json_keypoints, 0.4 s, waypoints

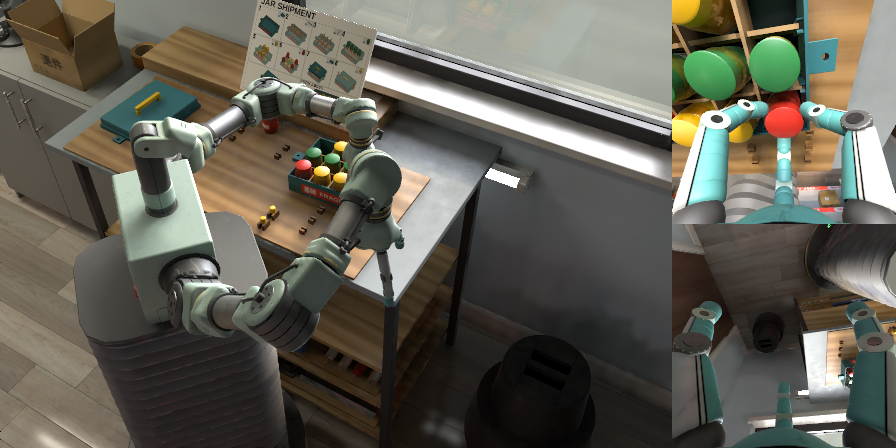R 377 -319 1274, 0 0 -100, 0 100 0, 142, tips 0 -82 147, 71 41 147, -71 41 147. L 547 213 971, 0 0 -100, 91 -41 0, 42, tips 0 29 146, 25 -14 146, -25 -15 146. Base. Camera 37 -1173 2340, 21 66 -72, 95 -32 -2
{"right": {"points": [376.5, -319.6, 1394.2, 376.5, -400.3, 1274.0, 376.7, -238.2, 1274.4], "thumb": [0.0, -81.8, 146.7], "index": [70.7, 40.8, 146.7], "middle": [-70.7, 40.8, 146.7]}, "left": {"points": [546.2, 212.7, 1090.7, 575.0, 200.3, 970.8, 518.6, 225.5, 970.6], "thumb": [0.0, 28.9, 145.8], "index": [24.8, -14.1, 145.7], "middle": [-25.4, -14.6, 146.0]}, "base": [0.0, 0.0, 0.000]}

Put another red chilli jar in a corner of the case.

{"right": {"points": [376.5, -319.5, 1394.1, 376.6, -400.3, 1274.0, 376.8, -238.2, 1274.3]}, "left": {"points": [542.9, 224.0, 1111.8, 583.7, 206.2, 991.9, 503.1, 242.3, 991.7], "thumb": [0.0, 42.0, 146.8], "index": [37.0, -20.9, 146.7], "middle": [-37.0, -20.9, 145.9]}, "base": [0.0, -0.1, -0.001]}
